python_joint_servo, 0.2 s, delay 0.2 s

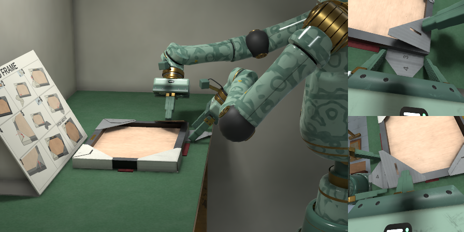R joints 70 1 -67 49 117 -82 136, 541 94 51, -15 63 -76, 97 24 0, 0. L joints 45 25 -74 118 46 -127 133, 452 103 18, 65 17 -74, 27 -96 2, 102. Torso joints 335. Base. Camera -122 1662 570, 36 -88 -29, -93 -38 0
right.servo_j([1.230, 0.013, -1.176, 0.861, 2.034, -1.434, 2.374])
right.gripper.move(0.000)
left.servo_j([0.784, 0.439, -1.296, 2.052, 0.810, -2.219, 2.321])
left.gripper.move(0.102)
torso.move(0.335)
base.move(0.000, 0.000, 0.000)

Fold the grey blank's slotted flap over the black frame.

right.servo_j([1.219, -0.010, -1.170, 0.805, 2.027, -1.424, 2.330])
left.servo_j([0.786, 0.441, -1.297, 2.051, 0.811, -2.215, 2.319])
left.gripper.move(0.099)
